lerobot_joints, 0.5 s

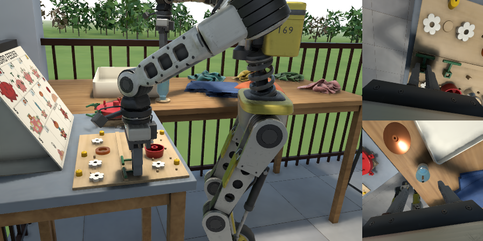R joints 128 61 -124 121 -74 82 -127, 368 -258 1047, 0 0 -100, 0 -100 0, 76. L joints 86 87 -119 106 -101 59 44, 315 443 825, 0 0 -100, 37 -93 0, 15. Torso joints 446. Base. Camera 157 1058 1163, 9 -94 -32, -99 -10 3
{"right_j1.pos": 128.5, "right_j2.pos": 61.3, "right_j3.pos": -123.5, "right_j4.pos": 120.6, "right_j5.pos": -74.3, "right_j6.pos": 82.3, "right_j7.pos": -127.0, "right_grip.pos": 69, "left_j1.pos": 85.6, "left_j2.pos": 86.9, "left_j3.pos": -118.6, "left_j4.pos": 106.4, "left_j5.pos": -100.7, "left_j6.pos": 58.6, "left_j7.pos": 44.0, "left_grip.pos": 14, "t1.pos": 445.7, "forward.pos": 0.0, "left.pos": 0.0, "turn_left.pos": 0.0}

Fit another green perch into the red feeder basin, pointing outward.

{"right_j1.pos": 128.4, "right_j2.pos": 61.3, "right_j3.pos": -123.5, "right_j4.pos": 120.6, "right_j5.pos": -74.3, "right_j6.pos": 82.3, "right_j7.pos": -127.1, "right_grip.pos": 69, "left_j1.pos": 89.3, "left_j2.pos": 89.9, "left_j3.pos": -113.1, "left_j4.pos": 112.0, "left_j5.pos": -99.4, "left_j6.pos": 68.0, "left_j7.pos": 42.4, "left_grip.pos": 0, "t1.pos": 445.7, "forward.pos": -0.1, "left.pos": 0.0, "turn_left.pos": 0.0}
